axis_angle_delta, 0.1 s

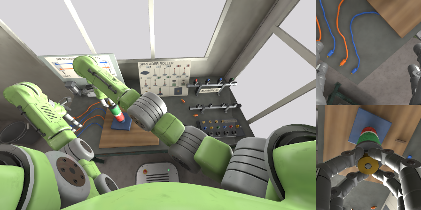R 479 247 287, -1 0 -100, 96 27 -1, 5, tips 19 -13 146, 18 7 144, -18 13 146, -18 -7 145. L 407 472 242, 4 -5 -100, -75 -66 0, 126, tips 18 74 147, 18 -74 147, -18 -74 147, -18 74 147. Base. Camera 102 -1 835, 53 -4 -85, -7 -100 0

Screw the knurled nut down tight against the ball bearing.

right position: 0.0 0.0 0.0; rotation: 0.03 -0.09 -1.00 0.5; gripper: 4.2; thumb: -0.1 -1.6 0.0; index: 0.0 2.8 0.1; middle: 0.0 1.7 0.0; ring: 0.0 -2.8 0.1
left position: 0.0 0.0 0.0; rotation: 0.87 -0.48 -0.02 0.1
base: 0.0 0.0 0.0
